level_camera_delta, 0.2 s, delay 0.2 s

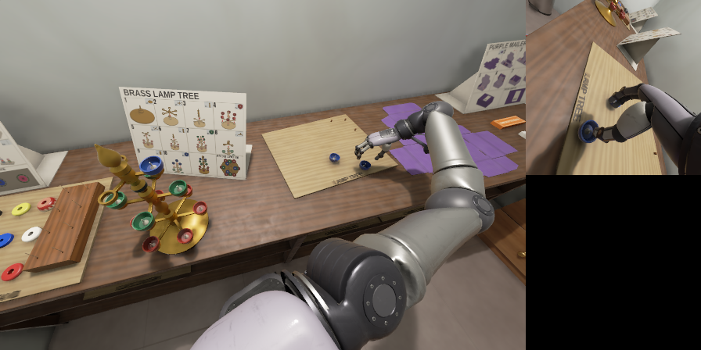R 375 470 422, -1 100 0, -99 -1 16, 50, tips 12 8 105, 20 71 105, 5 70 105, -8 34 55. Base. Head -31 54. Camera 556, 0 81 59, 100 0 0

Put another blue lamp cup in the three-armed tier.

R520520508501497498501t500500500i500500500m500500500r500500499
